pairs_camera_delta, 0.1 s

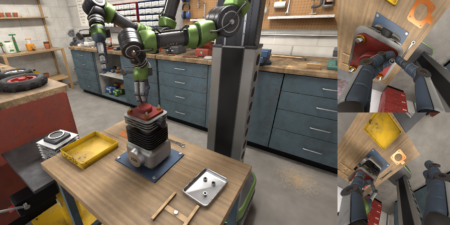R -276 -208 826, 4 90 44, -28 -41 87, 126, tips 0 -75 146, 12 74 147, -12 74 147. L -100 -53 793, 4 90 43, 24 -43 87, 3, tips 0 11 146, 12 -7 147, -12 -13 147. Base. Camera 549, -4 -90 -44

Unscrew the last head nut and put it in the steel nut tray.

R: position x=+0 y=+0 z=+0 rotation rx=+0.0 ry=+0.0 rz=+0.1 index index_x=+0 index_y=+0 index_z=+0 middle middle_x=+0 middle_y=+0 middle_z=+0 | L: position x=-1 y=+0 z=+1 rotation rx=-1.1 ry=-32.1 rz=-15.2 grip=-3 thumb thumb_x=+0 thumb_y=-10 thumb_z=-5 index index_x=+0 index_y=+5 index_z=-2 middle middle_x=+0 middle_y=+12 middle_z=-5 | base forward=+0 left=+0 turn_left=+0.0
